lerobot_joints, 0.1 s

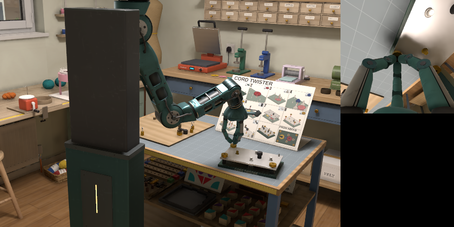R joints 47 17 99 23 -83 147, 411 -289 74, -1 1 -100, -99 17 1, 5, tips 0 -11 152, 10 5 153, -9 5 153. Torso joints 766. Base. Camera -1104 -643 651, 88 37 -29, 40 -92 2
{"j1.pos": 46.6, "j2.pos": 16.9, "j3.pos": 98.7, "j4.pos": 22.6, "j5.pos": -82.9, "j6.pos": 147.2, "grip.pos": 4, "thumb_x.pos": 0.0, "thumb_y.pos": -11.1, "thumb_z.pos": 152.5, "index_x.pos": 9.5, "index_y.pos": 5.5, "index_z.pos": 152.8, "middle_x.pos": -9.4, "middle_y.pos": 5.4, "middle_z.pos": 152.8, "t1.pos": 766.5, "forward.pos": 0.0, "left.pos": 0.0, "turn_left.pos": 0.0}

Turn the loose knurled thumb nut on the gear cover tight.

{"j1.pos": 49.6, "j2.pos": 21.1, "j3.pos": 92.5, "j4.pos": 36.7, "j5.pos": -95.2, "j6.pos": 120.8, "grip.pos": 4, "thumb_x.pos": 0.0, "thumb_y.pos": -10.7, "thumb_z.pos": 152.9, "index_x.pos": 9.8, "index_y.pos": 5.5, "index_z.pos": 152.5, "middle_x.pos": -9.4, "middle_y.pos": 5.4, "middle_z.pos": 152.8, "t1.pos": 766.6, "forward.pos": 0.0, "left.pos": 0.0, "turn_left.pos": 0.0}
